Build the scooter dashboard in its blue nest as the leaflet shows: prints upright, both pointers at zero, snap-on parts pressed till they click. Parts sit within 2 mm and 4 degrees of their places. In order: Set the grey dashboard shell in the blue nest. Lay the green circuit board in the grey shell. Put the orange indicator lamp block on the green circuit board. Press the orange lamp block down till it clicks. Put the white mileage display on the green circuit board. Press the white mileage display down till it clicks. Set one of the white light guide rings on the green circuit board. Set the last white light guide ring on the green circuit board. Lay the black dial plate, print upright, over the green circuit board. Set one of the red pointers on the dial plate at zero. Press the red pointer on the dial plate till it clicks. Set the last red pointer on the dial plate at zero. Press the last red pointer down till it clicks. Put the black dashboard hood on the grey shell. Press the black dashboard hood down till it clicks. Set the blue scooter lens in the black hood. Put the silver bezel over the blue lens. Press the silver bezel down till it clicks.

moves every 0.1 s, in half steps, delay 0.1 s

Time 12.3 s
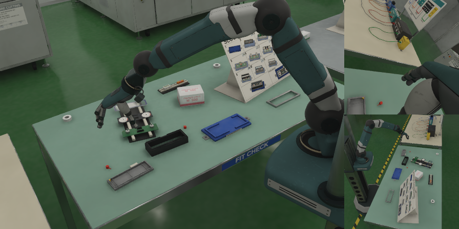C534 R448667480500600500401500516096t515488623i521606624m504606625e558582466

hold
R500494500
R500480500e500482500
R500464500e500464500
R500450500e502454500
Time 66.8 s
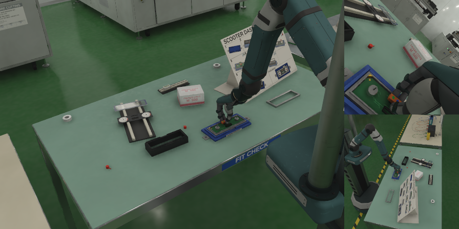C534 R542713544500600503447498585012t515532624i524559626m507560625e577579494

Rt500497500
Rt500497500
R500496500t500499500i500502500
R500488500t500501500
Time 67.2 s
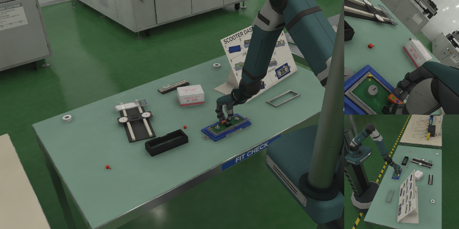C534 R542713544500600502447498585018t515529624i524562626m507562625e577579494

R503482495498500500500i500501500
R507480488498502499500
R511484485496502501500
R512492483496504501500
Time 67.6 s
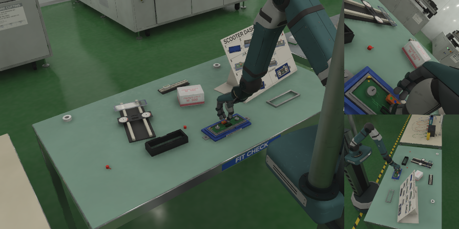C534 R542710543500600502447499585017t515530624i524563626m507562625e578576492

R509498488
R505500495m500501500
hold
hold
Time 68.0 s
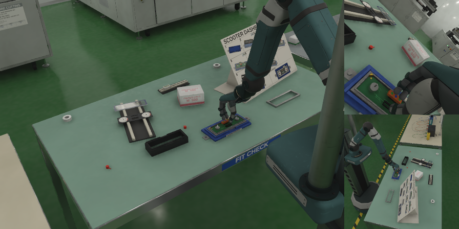C534 R544709541500600500449500586017t515530624i524563626m507563625e579575490

R501506498
R501514498
R501516498
R500512500
R501514498498500499500
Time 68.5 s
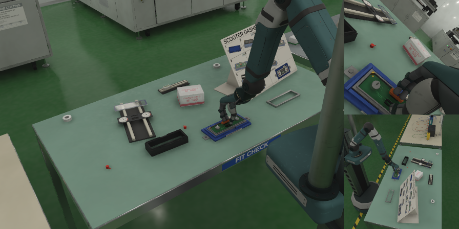C534 R544711540500600500449500586017t515530624i524562625m507563625e578576492

R501518498498500499500
R503520497
R503522497m500501501
R503522495i501503501
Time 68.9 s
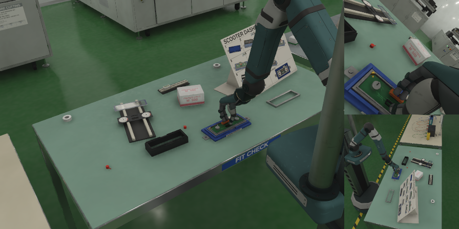C534 R544712541499600501449499586016t515530624i523561625m506562624e578577492

Rm500502502
R505522495i501504501
Ri501505502m500503502
hold
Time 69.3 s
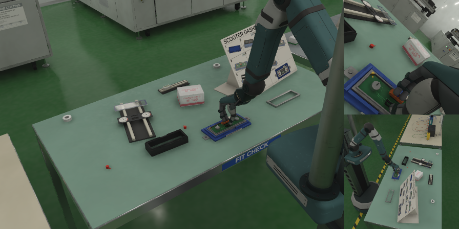C534 R544712541499600501449498586015t515530624i523561624m506561624e578577492

R505516495i501505502m500504502
R503502495
R501480498i501505502m500503502
R500450500
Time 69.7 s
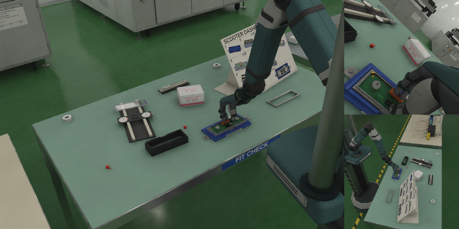C534 R545711540500600500449500586018t515530624i524564626m506564626e579575491

R500428510i500499500m500499500
R501432531500504500500i500497499m500498499
R500450553500506500500
R500470562500506500500
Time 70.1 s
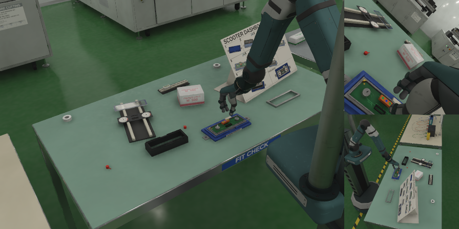C534 R545698544500600500450500587018t515530624i524564626m506564626e584568485

R502484559500506500500
R501492547500506500500i499499500
R502494534
R502496518
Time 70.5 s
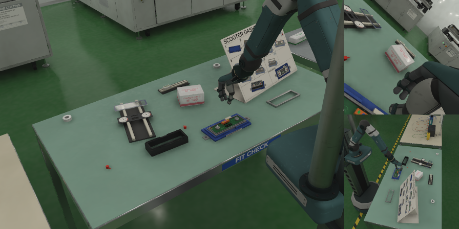C534 R544695555500600499454501589017t515530624i524563626m506563626e584570487

hold
hold
hold
B506500505
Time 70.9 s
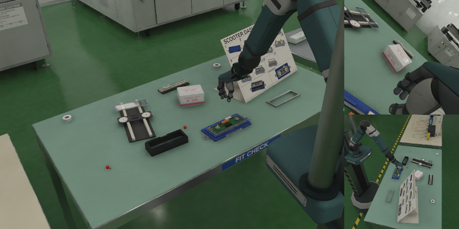C534 R545695556500600500454500589017t515530624i523562626m506563626e585570487

B518500515
B532501530
R497504505 B545502547
R496502501 B555504556
